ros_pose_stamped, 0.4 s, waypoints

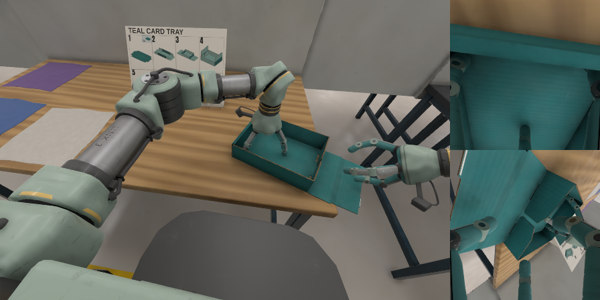R 451 -285 878, 29 72 -63, 23 59 78, 80, tips 0 -48 146, 41 24 147, -41 24 147. L 544 -34 814, 0 0 -100, 96 28 0, 142, tips 0 82 146, 71 -41 147, -71 -41 146. Base. Head 10 48. Camera 101 12 1274, 65 12 -75, 18 -98 0
right_pose: {position: {x: 0.4513, y: -0.2850, z: 0.8776}, orientation: {x: 0.167, y: 0.887, z: 0.422, w: 0.082}}
right_gripper: {position: 0.0796}
right_thumb: {thumb_x: 0.0000, thumb_y: -0.0480, thumb_z: 0.1462}
right_index: {index_x: 0.0414, index_y: 0.0241, index_z: 0.1469}
right_middle: {middle_x: -0.0412, middle_y: 0.0237, middle_z: 0.1468}
left_pose: {position: {x: 0.5439, y: -0.0345, z: 0.8144}, orientation: {x: 0.602, y: 0.798, z: 0.001, w: 0.000}}
left_gripper: {position: 0.1421}
left_thumb: {thumb_x: 0.0000, thumb_y: 0.0819, thumb_z: 0.1464}
left_index: {index_x: 0.0710, index_y: -0.0413, index_z: 0.1466}
left_middle: {middle_x: -0.0711, middle_y: -0.0413, middle_z: 0.1463}
base: {forward: 0.0000, left: 0.0000, turn_left: 0.000}
head: {pan: 0.182, tilt: 0.844}

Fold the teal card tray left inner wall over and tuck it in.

right_pose: {position: {x: 0.4291, y: -0.3298, z: 0.8676}, orientation: {x: 0.158, y: 0.839, z: 0.511, w: 0.096}}
right_gripper: {position: 0.0797}
right_thumb: {thumb_x: 0.0000, thumb_y: -0.0470, thumb_z: 0.1463}
right_index: {index_x: 0.0417, index_y: 0.0242, index_z: 0.1469}
right_middle: {middle_x: -0.0415, middle_y: 0.0239, middle_z: 0.1468}
left_pose: {position: {x: 0.5431, y: -0.0337, z: 0.8047}, orientation: {x: 0.601, y: 0.799, z: -0.002, w: 0.000}}
left_gripper: {position: 0.1337}
left_thumb: {thumb_x: 0.0000, thumb_y: 0.0778, thumb_z: 0.1483}
left_index: {index_x: 0.0660, index_y: -0.0396, index_z: 0.1485}
left_middle: {middle_x: -0.0669, middle_y: -0.0390, middle_z: 0.1488}
